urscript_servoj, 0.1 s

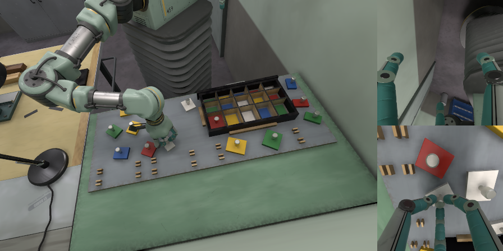R joints 59 78 -76 118 -132 94 85, 362 -414 59, 0 0 -100, -31 95 0, 17, tips 0 -16 147, 14 8 148, -15 9 147. L joints 158 12 -131 131 -60 85 -41, 263 158 353, -12 39 -92, 4 -92 -39, 142, tips 0 82 147, 71 -41 147, -71 -41 147. Torso joints 384. Base. Camera 690 -552 679, -41 33 -85, 75 65 -11
servoj([1.0299, 1.3558, -1.3308, 2.0604, -2.3065, 1.6368, 1.4789]) # right
rq_move(225) # right
set_thumb([0.000, -0.016, 0.147]) # right
set_index([0.014, 0.008, 0.148]) # right
set_middle([-0.015, 0.009, 0.147]) # right
servoj([2.7629, 0.2151, -2.2837, 2.2904, -1.0456, 1.4867, -0.7077]) # left
rq_move(0) # left
set_thumb([0.000, 0.082, 0.147]) # left
set_index([0.071, -0.041, 0.147]) # left
set_middle([-0.071, -0.041, 0.147]) # left
set_torso([0.384])
set_base([0.000, 0.000, 0.0000])

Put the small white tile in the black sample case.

servoj([1.0435, 1.3614, -1.3251, 2.0693, -2.3023, 1.6572, 1.4709]) # right
rq_move(255) # right
set_thumb([0.000, -0.005, 0.141]) # right
set_index([-0.003, -0.002, 0.138]) # right
set_middle([0.000, 0.000, 0.138]) # right
set_base([0.000, 0.000, 0.0003])
